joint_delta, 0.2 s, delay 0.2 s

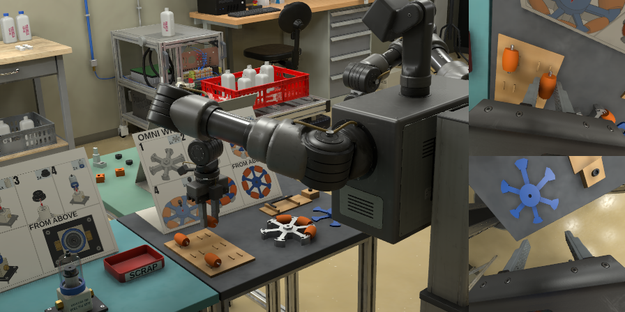R joints 109 37 -113 131 -72 4 -68, 409 -243 953, 0 0 -100, 94 -34 0, 70. L joints 103 22 -121 93 -63 9 -18, 555 202 899, 1 1 -100, 2 -100 -1, 29. Torso joints 732. Base. Camera -805 1187 1697, 73 -58 -34, -64 -77 -5

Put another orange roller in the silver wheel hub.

R500500500501500500501500 L486477555631455425822492 B500500500
